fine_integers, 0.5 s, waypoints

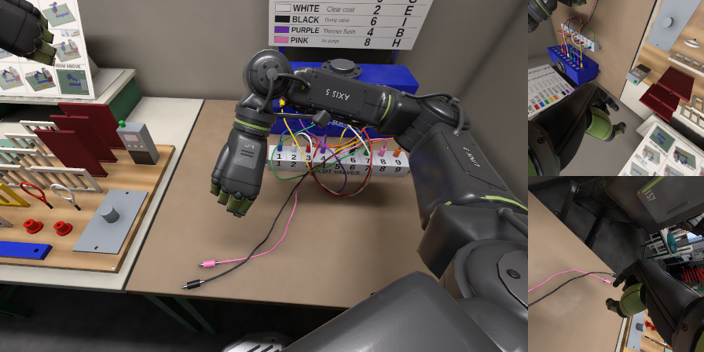R 347 -107 136, 21 19 -96, -84 54 -8, 15, tips 15 26 124, 16 67 125, 6 44 74, -10 40 66, -22 39 60. L 664 138 333, 81 2 -59, 38 75 54, 14, tips 15 -26 124, 15 -68 126, 6 -43 74, -10 -40 66, -21 -39 60. Base. Head -26 49. Camera 94 -35 505, 59 -29 -75, -44 -90 0
34725,-10672,13597,-13893,24977,978,1474,1523,2588,12424,1567,6736,12531,638,4388,7405,-1003,3984,6574,-2151,3871,5967,66374,13781,33289,7809,20960,4175,1431,1509,-2606,12424,1516,-6758,12553,616,-4317,7403,-954,-4001,6583,-2144,-3881,5977,0,0,0,-4521,8510

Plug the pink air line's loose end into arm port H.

31409,-2089,4448,-17135,23323,2428,1443,1538,2583,12421,1557,6757,12530,633,4412,7348,-1008,3978,6573,-2126,3869,5968,66382,13878,33277,7816,20958,4176,1395,1586,-2536,12438,1514,-6788,12527,630,-4319,7413,-959,-4001,6566,-2143,-3881,5960,-4,0,0,-4500,8510
